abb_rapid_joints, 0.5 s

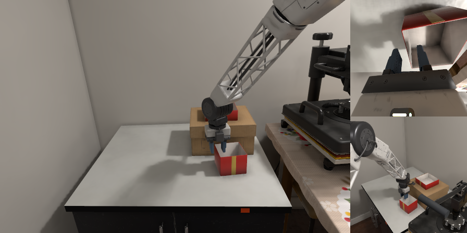R joints 8 23 24 92 0 41 28, 870 -119 101, 0 0 -100, -59 -81 0, 38. Camera 296 551 611, 73 -58 -37, -64 -76 -7
MoveAbsJ [8.0,23.2,23.8,92.1,0.0,41.1,28.4], vmax, fine, tool0;
g_MoveTo 37.8;

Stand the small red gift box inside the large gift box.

MoveAbsJ [8.0,24.5,24.7,91.7,0.0,39.2,28.4], vmax, fine, tool0;
